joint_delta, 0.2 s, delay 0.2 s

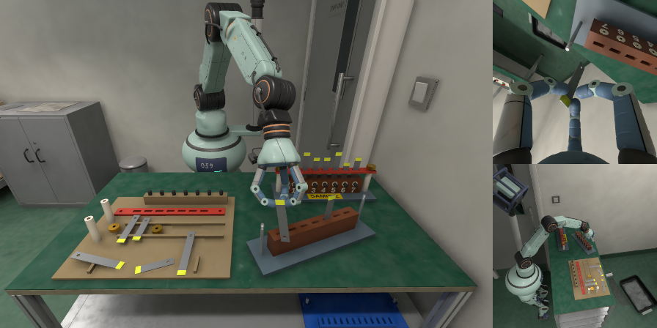R joints -23 34 84 -20 29 -60, 643 239 176, 50 6 -87, -14 99 -1, 17, tips 0 -19 133, 9 5 130, -17 10 133. Torso joints 313. Base. Camera 1040 156 493, -88 1 -47, 1 100 0

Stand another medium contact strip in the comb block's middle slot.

R454495491544537329485t500504497i500500500m504494496 B500500500
